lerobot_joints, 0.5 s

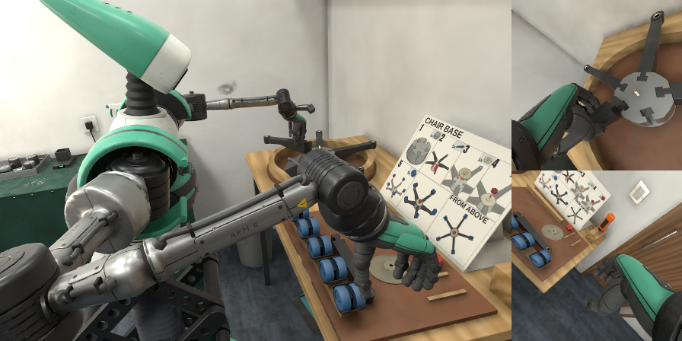R joints 87 111 -67 121 103 -63 -4, 387 -427 263, -2 0 -100, 97 26 -1, 49, tips 15 15 124, 21 79 125, 4 79 125, -13 80 122, -28 81 109. L joints 64 73 -58 81 48 -71 59, 547 563 113, -6 4 -100, -66 -75 1, 25, tips 15 -25 124, 22 -66 126, 4 -65 125, -13 -62 122, -28 -61 110. Torso joints 237. Base. Camera 167 -798 637, 13 90 -41, 98 -18 -9
{"right_j1.pos": 87.2, "right_j2.pos": 111.5, "right_j3.pos": -66.9, "right_j4.pos": 120.9, "right_j5.pos": 103.2, "right_j6.pos": -63.4, "right_j7.pos": -4.5, "right_grip.pos": 51, "right_thumb_x.pos": 15.2, "right_thumb_y.pos": 14.5, "right_thumb_z.pos": 124.3, "right_index_x.pos": 20.7, "right_index_y.pos": 78.5, "right_index_z.pos": 125.4, "right_middle_x.pos": 4.1, "right_middle_y.pos": 78.8, "right_middle_z.pos": 125.1, "right_ring_x.pos": -12.7, "right_ring_y.pos": 79.6, "right_ring_z.pos": 121.9, "right_little_x.pos": -27.8, "right_little_y.pos": 81.1, "right_little_z.pos": 109.2, "left_j1.pos": 64.0, "left_j2.pos": 72.7, "left_j3.pos": -58.3, "left_j4.pos": 81.3, "left_j5.pos": 47.6, "left_j6.pos": -71.0, "left_j7.pos": 59.2, "left_grip.pos": 27, "left_thumb_x.pos": 15.3, "left_thumb_y.pos": -25.0, "left_thumb_z.pos": 124.4, "left_index_x.pos": 21.5, "left_index_y.pos": -66.1, "left_index_z.pos": 125.8, "left_middle_x.pos": 3.9, "left_middle_y.pos": -64.8, "left_middle_z.pos": 125.0, "left_ring_x.pos": -13.2, "left_ring_y.pos": -62.5, "left_ring_z.pos": 122.1, "left_little_x.pos": -27.7, "left_little_y.pos": -61.1, "left_little_z.pos": 109.6, "t1.pos": 237.0, "forward.pos": 0.0, "left.pos": 0.0, "turn_left.pos": 0.0}

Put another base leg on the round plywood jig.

{"right_j1.pos": 87.2, "right_j2.pos": 111.5, "right_j3.pos": -66.9, "right_j4.pos": 120.9, "right_j5.pos": 103.2, "right_j6.pos": -63.3, "right_j7.pos": -4.5, "right_grip.pos": 52, "right_thumb_x.pos": 15.3, "right_thumb_y.pos": 14.7, "right_thumb_z.pos": 124.2, "right_index_x.pos": 20.6, "right_index_y.pos": 78.5, "right_index_z.pos": 125.4, "right_middle_x.pos": 4.1, "right_middle_y.pos": 78.9, "right_middle_z.pos": 125.1, "right_ring_x.pos": -12.6, "right_ring_y.pos": 79.7, "right_ring_z.pos": 122.0, "right_little_x.pos": -27.8, "right_little_y.pos": 80.8, "right_little_z.pos": 109.2, "left_j1.pos": 60.6, "left_j2.pos": 70.9, "left_j3.pos": -59.3, "left_j4.pos": 78.9, "left_j5.pos": 45.6, "left_j6.pos": -66.8, "left_j7.pos": 61.5, "left_grip.pos": 11, "left_thumb_x.pos": 16.2, "left_thumb_y.pos": -50.1, "left_thumb_z.pos": 116.4, "left_index_x.pos": 20.9, "left_index_y.pos": -51.3, "left_index_z.pos": 120.6, "left_middle_x.pos": 4.4, "left_middle_y.pos": -59.0, "left_middle_z.pos": 122.3, "left_ring_x.pos": -12.7, "left_ring_y.pos": -57.7, "left_ring_z.pos": 120.4, "left_little_x.pos": -27.7, "left_little_y.pos": -61.1, "left_little_z.pos": 109.7, "t1.pos": 237.0, "forward.pos": 0.0, "left.pos": 0.0, "turn_left.pos": 0.0}
